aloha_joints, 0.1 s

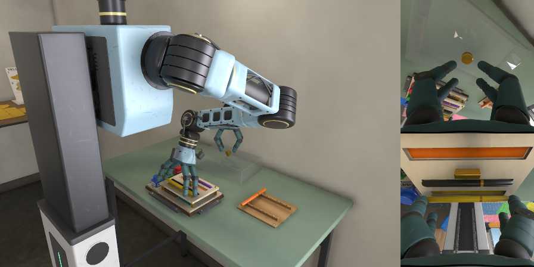R joints 65 20 -108 108 -97 72 0, 212 -13 67, -41 1 -91, -2 -100 0, 112, tips 19 -74 126, 19 76 126, -19 70 129, -19 -68 130. L joints 74 7 -97 57 -93 74 -5, 517 12 102, -8 -5 -100, 55 -83 0, 36, tips 19 26 131, 19 -26 131, -19 -25 131, -19 25 131. Torso joints 780. Base. Camera -318 -652 557, 67 66 -35, 70 -71 0
[1.295, 0.114, -1.697, 1.001, -1.627, 1.300, -0.089, 0.32, 0.019, 0.026, 0.131, 0.019, -0.026, 0.131, -0.019, -0.025, 0.131, -0.019, 0.025, 0.131, 1.132, 0.343, -1.888, 1.881, -1.693, 1.264, 0.004, 1.00, 0.019, -0.074, 0.126, 0.019, 0.076, 0.126, -0.019, 0.070, 0.129, -0.019, -0.068, 0.130, 0.780, 0.000, 0.000, 0.000]

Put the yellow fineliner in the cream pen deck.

[1.295, 0.114, -1.697, 1.001, -1.627, 1.300, -0.089, 0.32, 0.019, 0.026, 0.131, 0.019, -0.026, 0.131, -0.019, -0.025, 0.131, -0.019, 0.025, 0.131, 1.132, 0.346, -1.888, 1.883, -1.695, 1.262, -0.002, 1.00, 0.019, -0.063, 0.131, 0.019, 0.059, 0.133, -0.019, 0.059, 0.133, -0.019, -0.057, 0.133, 0.780, 0.000, 0.000, 0.000]
